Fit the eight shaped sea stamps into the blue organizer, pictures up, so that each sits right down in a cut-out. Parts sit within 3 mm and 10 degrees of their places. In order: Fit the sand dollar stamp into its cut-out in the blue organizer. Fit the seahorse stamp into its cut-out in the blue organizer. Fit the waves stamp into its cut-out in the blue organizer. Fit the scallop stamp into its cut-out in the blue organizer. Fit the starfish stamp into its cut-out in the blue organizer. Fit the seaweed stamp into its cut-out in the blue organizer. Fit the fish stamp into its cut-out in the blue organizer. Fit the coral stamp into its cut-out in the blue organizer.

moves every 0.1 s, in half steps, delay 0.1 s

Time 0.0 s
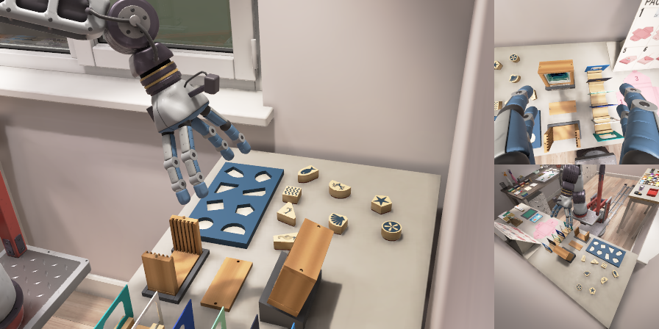C532 R478620437543586474458493409126t518426647i518574647m482574647r482426647e362541435

hold
R500494500
R500482500e499482502
R497466501e499464502
R497452501e497454503
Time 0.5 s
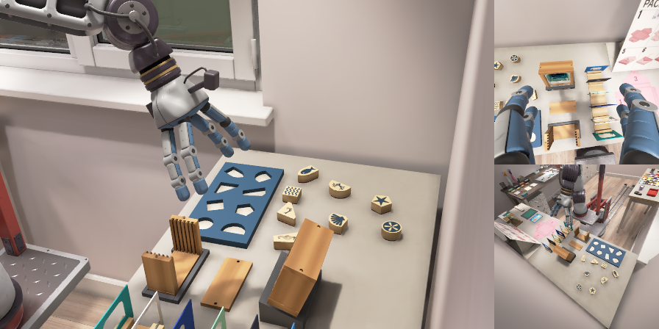C532 R478618437543586474458493409126t518426647i518574647m482574647r482426647e362540435

R500446500e495456503
R500452500e497458503
R500456500e499458504
R500458500e499458504
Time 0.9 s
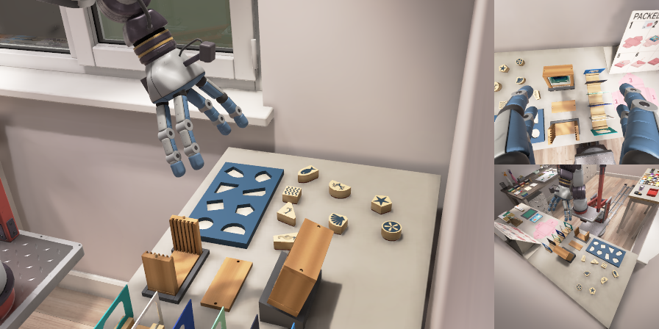C532 R478607438543586474458493409126t518426647i518574647m482574647r482426647e361530436

R500460500e500458506
R503470499e504458508
R503484499e504472506
hold
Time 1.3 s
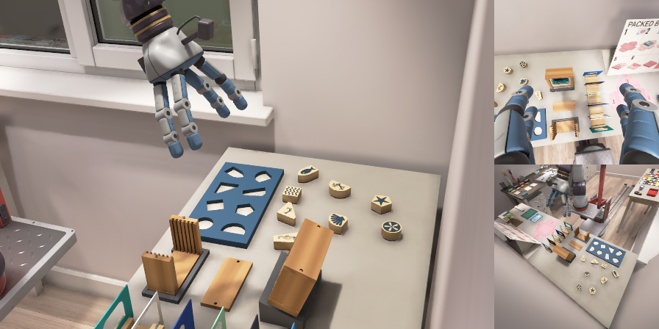C532 R478600437543586474459493409126t518426647i518574647m482574647r482426647e361521437

hold
hold
hold
hold
B504500509
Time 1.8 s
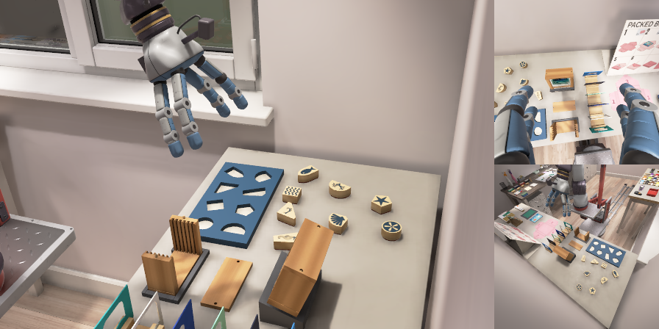C532 R478600437543586474458493409126t518426647i518574647m482574647r482426647e362520437

B513500525
B522500544
B529500557
B532498563
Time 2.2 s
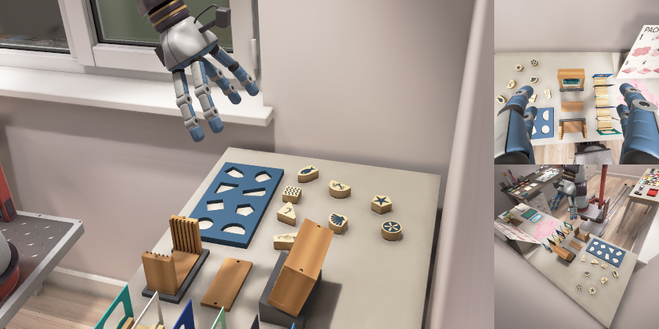C532 R485600452545586478467493406126t518426647i518574647m482574647r482426647e368520440

B531497560
B525497551
B517497536
B507498517
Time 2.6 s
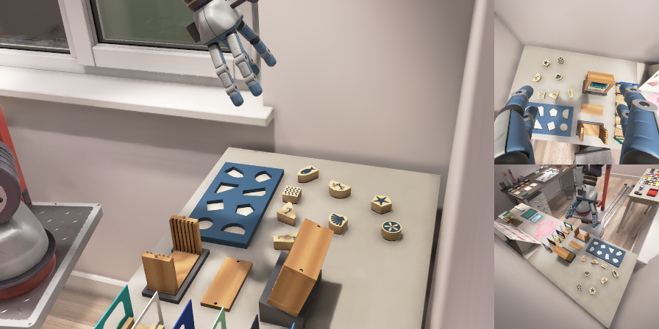C532 R496600480548586485482493402126t518426647i518574647m482574647r482426647e382520449

hold
hold
hold
hold
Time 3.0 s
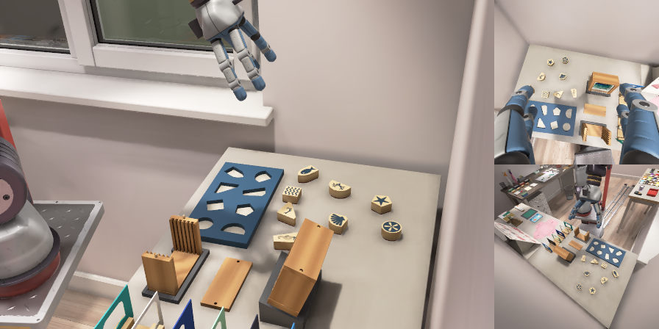C532 R496600482548586486484493402126t518426647i518574647m482574647r482426647e384520451

hold
R512512501499500502500t500503500i500497500m500497500r500503500
R526526501498500506500t500507500i500494500m500494500r500506500
R548548501495498511500t500509500i500491500m500491500r500509500
R565564500494496516500t500510500i500490500m500490500r500510500
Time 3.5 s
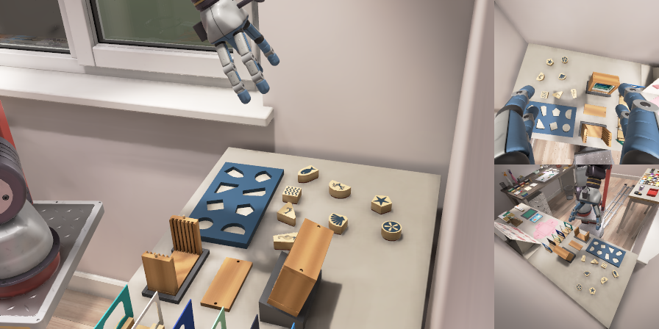C532 R499602482547587485484492402125t518430647i518570647m482570647r482430647e387520453

R581580501495488518500t500509500i500490500m500490500r500510500
R588586501498482521500t500507500i500489500m500489500r500511500
R590592502498476521500t500505500i500489500m500489500r500511500
R590594502501472520500t500505500i500489500m500489500r500511500
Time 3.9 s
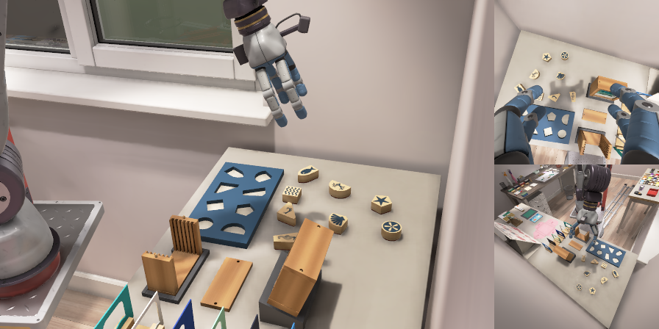C532 R514618483536592486493487401100t518442647i518558647m482558647r482442647e409525460

R588594501503468517500t500506500i500489500m500489500r500511500
R587594500506464513500t500507500i500489500m500489500r500511500
R584592501509462508500t500508500i500489500m500489500r500511500
R581590501508462506500t500509500i500496500m500496500r500504500
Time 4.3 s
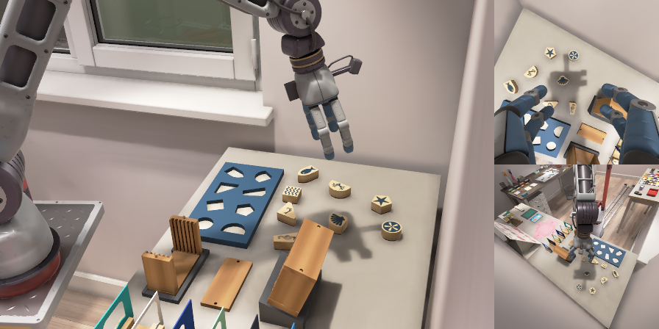C532 R532638483525597494517490402079t518449647i518544647m482544647r482456647e434536464

R578588502508462503500t500509500i500495500m500495500r500505500
R575588502510462499500t500509500i500496500m500496500r500504500
R569588501511462498500t500504500
R567588501509462494500t500505500
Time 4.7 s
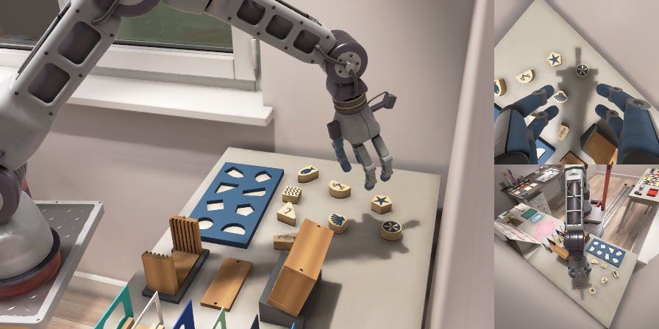C532 R549657484522597507543497410061t518460647i518537647m482537647r482463647e453551463

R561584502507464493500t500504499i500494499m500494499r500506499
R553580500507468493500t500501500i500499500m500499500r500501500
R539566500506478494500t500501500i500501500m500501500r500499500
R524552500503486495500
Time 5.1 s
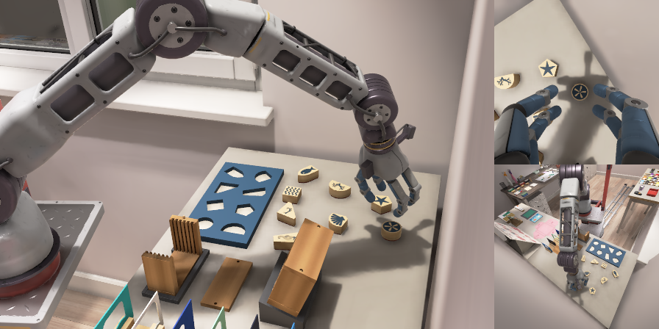C532 R562675485522596519565500424052t518465647i518533647m482533647r482467647e467567461

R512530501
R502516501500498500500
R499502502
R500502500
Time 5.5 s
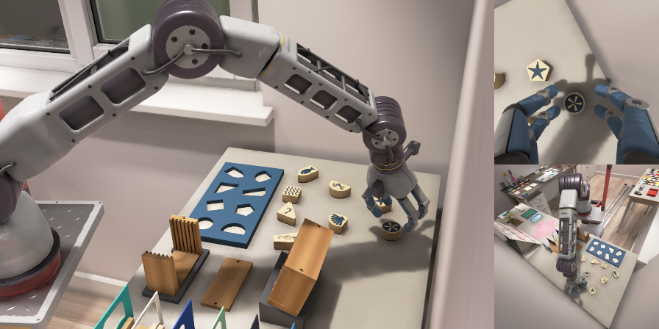C532 R565682485522595521570500428054t518465647i518535647m482535647r482465647e471573461

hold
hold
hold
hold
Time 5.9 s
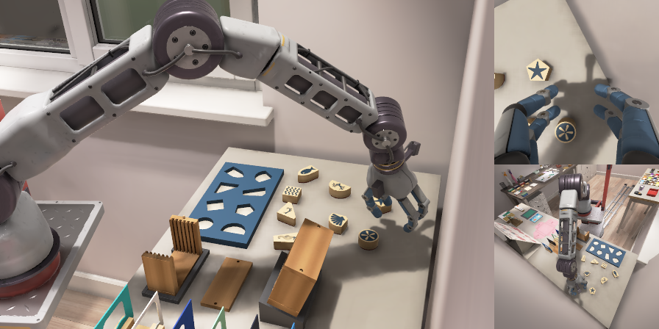C532 R565682485522595521570500428054t518465647i518535647m482535647r482465647e471573461

hold
R488494497
R475488491501500498500
R456488483
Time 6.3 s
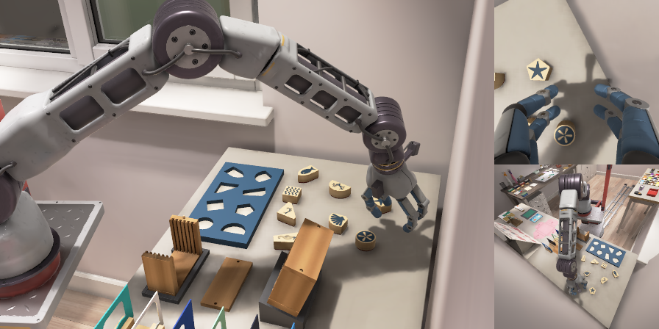C532 R564682485522595521570500428054t518465647i518535647m482535647r482465647e471573461

R444496479500502500500
R444500479
R456504483
R473506489
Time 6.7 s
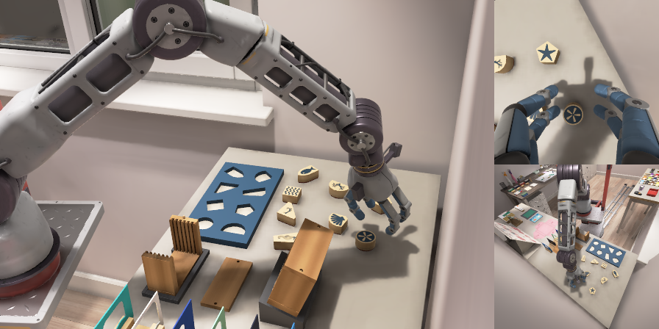C532 R554681481523595521569500428054t518465647i518535647m482535647r482465647e465564459

R489506495
R498504499
hold
hold
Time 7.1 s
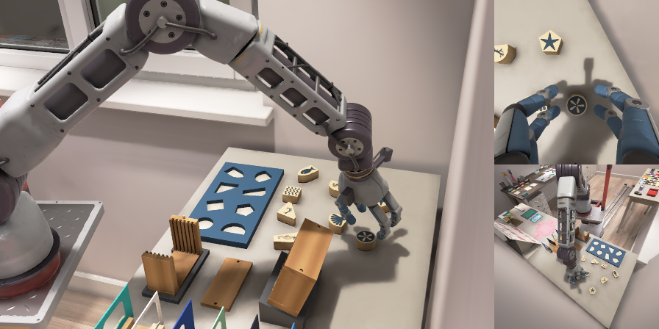C532 R550682479523595521569500428054t518465647i518535647m482535647r482465647e464562458

hold
R500514500501502503500
R500526500t500502500i500498500m500498500r500502500
R500526500t500503499i500495499m500495499r500505499
R500516500t500505499i500493499m500493499r500507499
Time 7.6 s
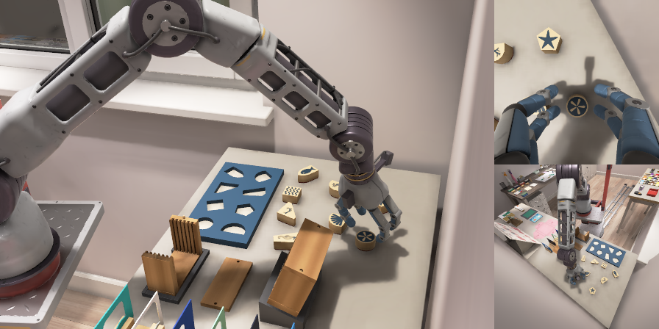C532 R550685480522595521568501427053t518465647i518535647m482535647r482465647e465564458

R500514500t500503500i500498500m500498500r500502500
R500516500t500504500i500497500m500497500r500503500
R500512500t500504501i500496501m500496501r500504501
R500506500t500504500
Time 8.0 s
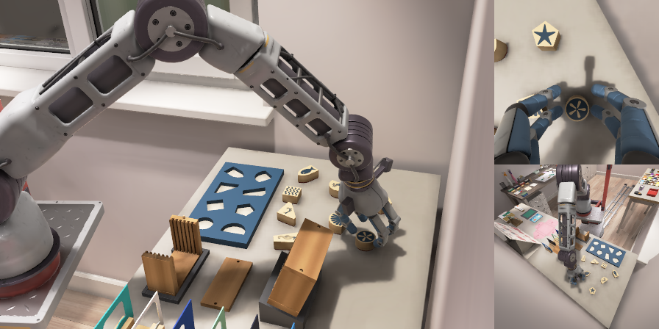C532 R550688480522595521568501427044t518470646i518530646m482530646r482470646e466566458

R500502500t500501500i500498500m500498500r500502500
Rt500504499i500494498m500494498r500506498
Rt500503499
Rt500504499i500495499m500493498r500507498
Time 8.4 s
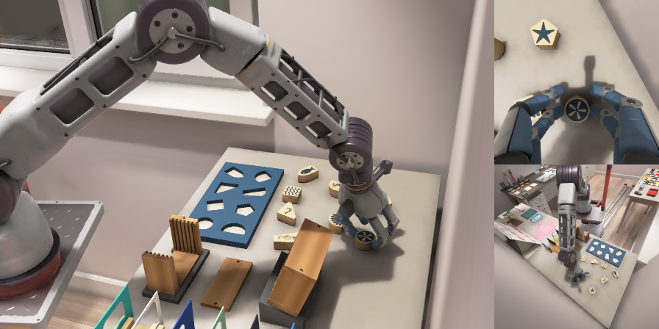C532 R550689480522595521568501427035t518474646i518525646m482527647r482473647e467566458

R500498500m500494499r500506499
R500484500
R494468501t500498501i500504501m500498500r500502500
R467456507503496499500
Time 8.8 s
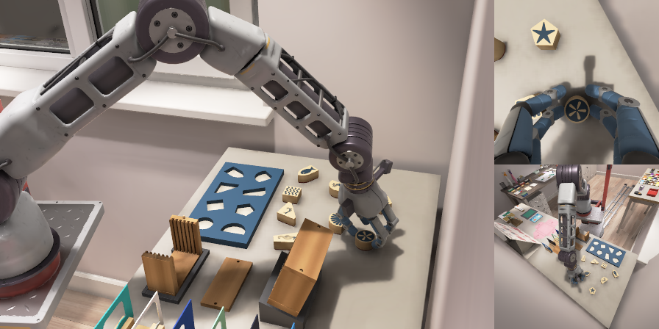C532 R550688480522595521568501427027t518478645i518521645m482527646r482474646e466565458

R435454514507492497500i500504501
R407460520508488498500m500497500r500503500
R390474525508486498500
R380484528507484500500m500496500r500504500
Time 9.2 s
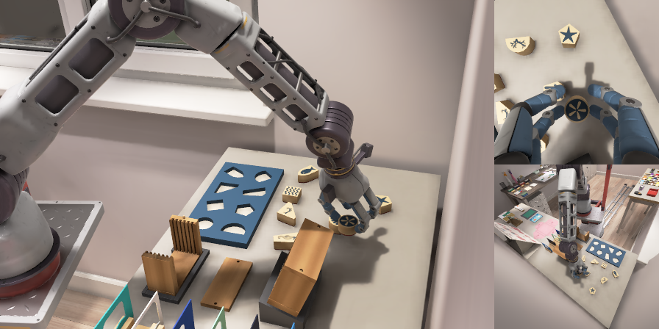C532 R538679482522594526572502431033t518476646i518525646m482527647r482473647e457554458

R377488529506484499500
R379494530503484499500m500495499
R380496528503484499500r500505499
R379500530500482500500m500495499
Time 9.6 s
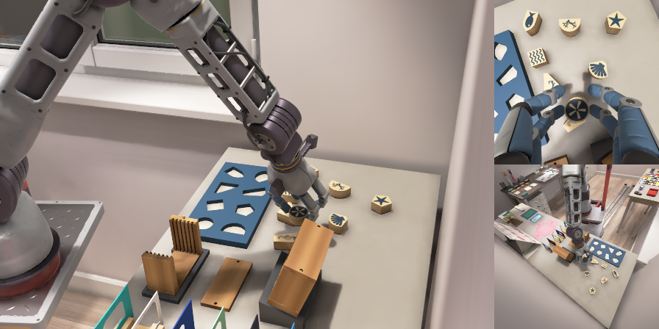C532 R513676488520593532579504439033t518476646i518525646m482527647r482473647e444542459

R377502529498480499500
R378508531496478499500m500494498r500506498
R382510529494478498500
R392516529493478500500r500506498
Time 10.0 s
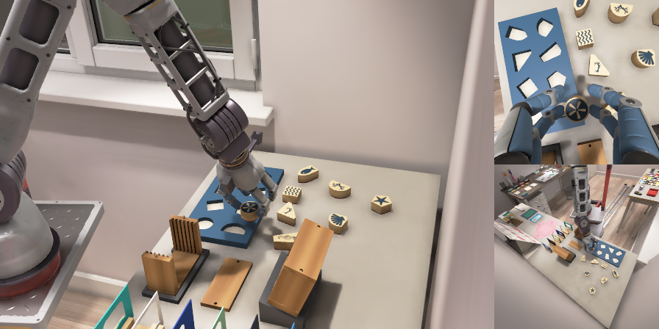C532 R487677494517593533587502450033t518476646i518525646m482527647r482473647e433535462

R404518525492478502500
R427522519492480504500m500493498r500507498
R449522512495486504500
R474520507498492503500
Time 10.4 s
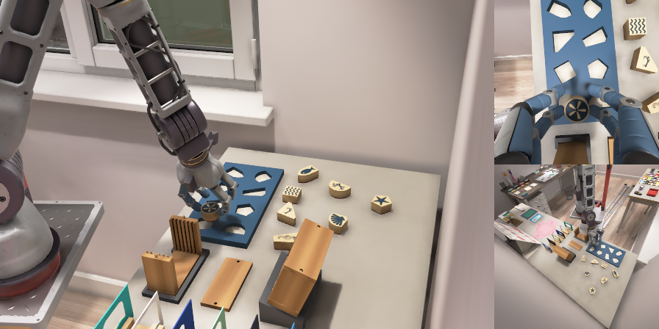C532 R467680499512595530593500464033t518476646i518525646m482526647r482474647e427533467

R491512503
R499506502499500502500r500508498
hold
R500500500m500492498
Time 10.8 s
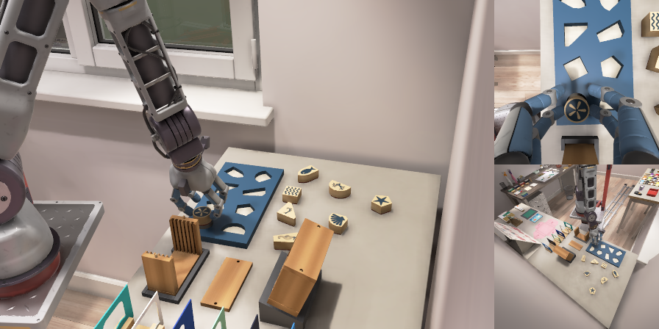C532 R463683500510595529595501467033t518476646i518525646m482526647r482474647e428534469

hold
hold
R502504501r500509498
R502508504m500491498
R501510503
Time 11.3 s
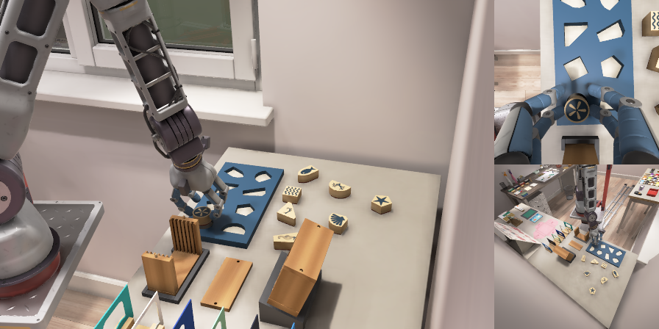C532 R463683500509595529595501467033t518476646i518525646m482526647r482474647e429534469

R500510500
R500510500
R500510500m500490498r500510498
R500508500
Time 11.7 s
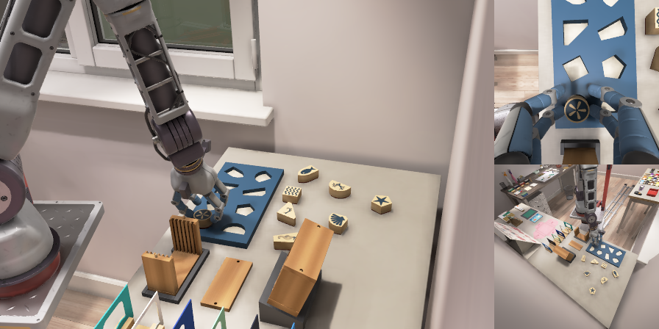C532 R464685500509595529595501467033t518476646i518525646m482526647r482474647e431536471

R500508500
R500506500
R500506500t500498500i500501500m500491498r500509498
Rt500495500i500505500m500495498r500505498
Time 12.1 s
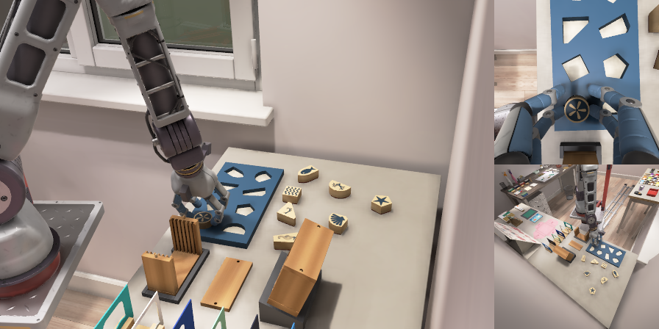C532 R464687500509595529595501467033t518476646i518525646m482526647r482474647e432537471

Rt500492500i500508500m500499499r500501499
Rt500493500i500508500m500501499r500498499
Rt500495500m500502499r500497499
Rm500503500r500497500
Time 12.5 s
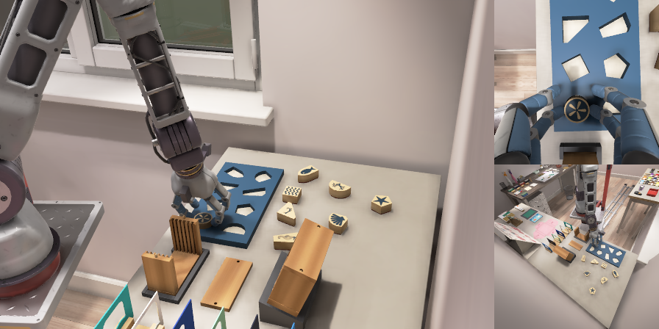C532 R464687500509595529595501467048t518468646i518532646m482527646r482473646e433537471

Rm500505500r500496500
Rm500505501r500495501
hold
hold
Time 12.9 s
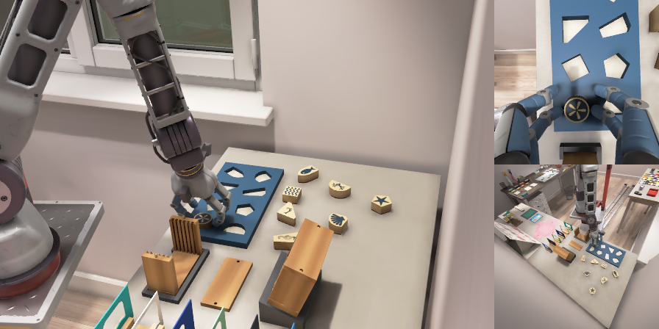C532 R464687500509595529595501467052t518466646i518534646m482532646r482468646e433537471

R500492500m500501500
R503480499m500501500
R517464492502498497500
R538456482505496496500t500498500i500502500m500502500r500498500
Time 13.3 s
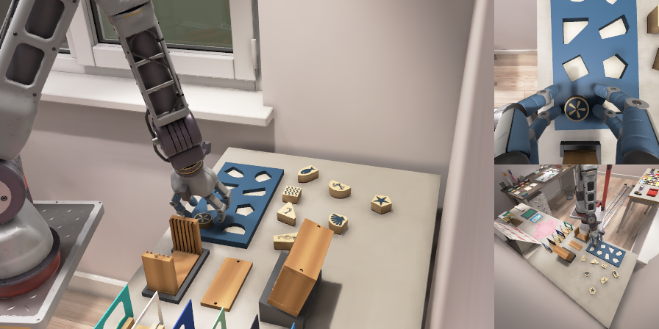C532 R464686500509595529595501467052t518466646i518534646m482533647r482466647e431536471

R572464469505490496500t500495500i500505500m500506500r500495500
R601480457504484498500t500494500i500506500m500507500r500494500
R618494449498478499500m500505500r500495500
R618502449493472500500
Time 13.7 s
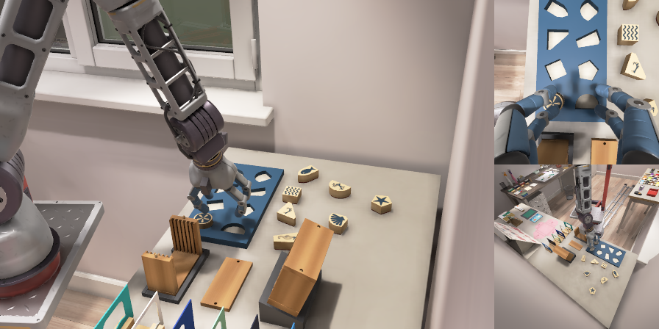C532 R478678495510594533597499474060t518462646i518538646m482538647r482462647e432535463

R609512453488470499500
R597520459486472500500
R572524471484478502500
R548526482489484502500
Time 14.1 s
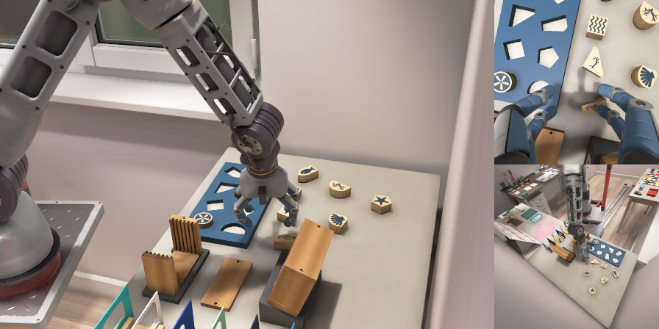C532 R501680485503596528600499494064t518460646i518540646m482540647r482460647e445543459

R523518491494492501500
R509512497497498501500
hold
hold
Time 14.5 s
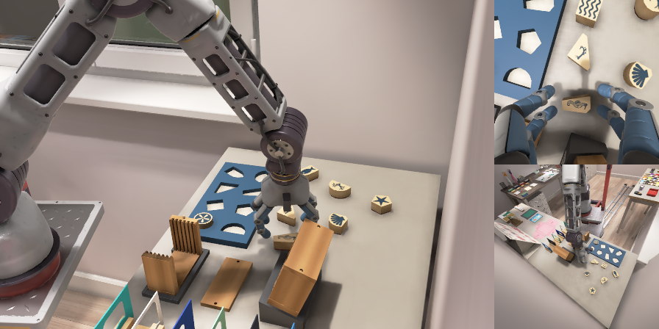C532 R507684482500597523600500501064t518460646i518540646m482540647r482460647e451548459

hold
hold
R498510503500498500500t500502500i500498500m500498500r500502500
R497518505t500503500i500496500m500496500r500504500
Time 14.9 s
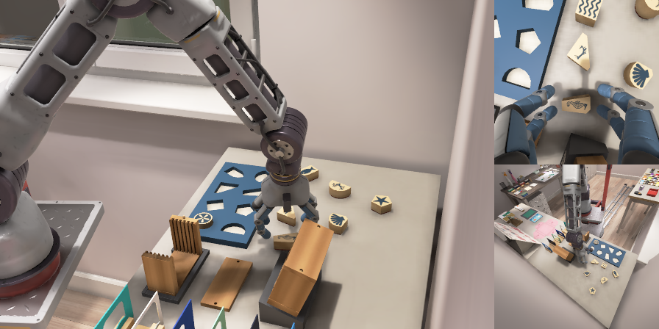C532 R507685482500597523600500501064t518460646i518540646m482540647r482460647e451548459

R498520503t500505500i500493500m500493500r500507500
R499516502t500502500i500498500m500498500r500502500
R500512500t500504500i500496500m500496500r500504500
R500508500t500505500i500495500m500495500r500505500
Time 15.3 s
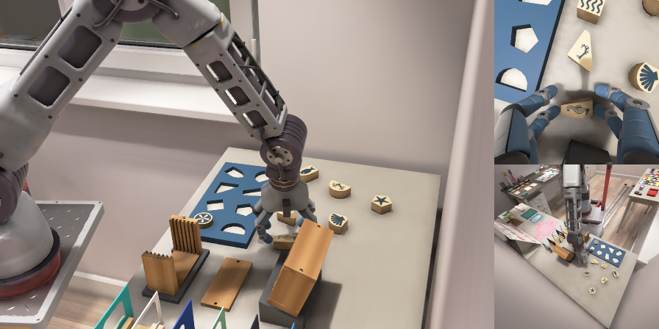C532 R507689483499597523600500502055t518464646i518535646m482535647r482465647e453550460

R500502500
Rt500502500i500497500
Rt500502499i500496499m500494499r500506499
hold
R500498500t500504499i500495499m500492498r500508498
